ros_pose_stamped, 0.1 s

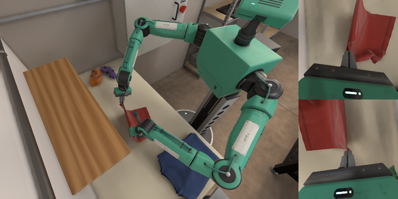R 670 -162 935, 24 20 -95, 96 8 26, 2. L 658 84 942, 27 -37 -89, -96 -7 -27, 3. Base. Camera 726 430 1776, -24 -53 -81, -94 35 5
right_pose: {position: {x: 0.6704, y: -0.1619, z: 0.9355}, orientation: {x: 0.659, y: 0.736, z: 0.154, w: 0.023}}
right_gripper: {position: 0.0020}
left_pose: {position: {x: 0.6576, y: 0.0839, z: 0.9420}, orientation: {x: 0.692, y: -0.682, z: 0.235, w: 0.039}}
left_gripper: {position: 0.0027}
base: {forward: 0.0000, left: 0.0000, turn_left: 0.000}

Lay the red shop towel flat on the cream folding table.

right_pose: {position: {x: 0.6884, y: -0.1602, z: 0.9202}, orientation: {x: 0.659, y: 0.734, z: 0.160, w: 0.032}}
right_gripper: {position: 0.0000}
left_pose: {position: {x: 0.6762, y: 0.0870, z: 0.9252}, orientation: {x: 0.690, y: -0.683, z: 0.239, w: 0.029}}
left_gripper: {position: 0.0000}
